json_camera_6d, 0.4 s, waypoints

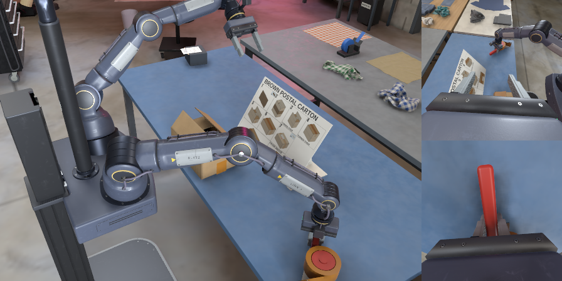R 350 344 1309, -1 79 61, 96 18 -22, 22. L 144 -323 1396, 38 92 -13, -87 30 -40, 75. Base. Camera 1083, 1 -79 -61
{"right": {"position": [0.350, 0.344, 1.309], "rotation": [0.285, -0.585, 0.759, 0.959, 0.181, -0.220], "gripper": 0.022}, "left": {"position": [0.144, -0.323, 1.396], "rotation": [0.331, -0.268, -0.905, -0.865, 0.297, -0.404], "gripper": 0.075}, "base": [0.000, 0.000, 0.000]}

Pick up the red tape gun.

{"right": {"position": [0.351, 0.295, 1.263], "rotation": [0.333, -0.601, 0.726, 0.943, 0.198, -0.269], "gripper": 0.000}, "left": {"position": [0.144, -0.323, 1.396], "rotation": [0.330, -0.268, -0.905, -0.865, 0.297, -0.404], "gripper": 0.075}, "base": [0.000, 0.000, 0.000]}
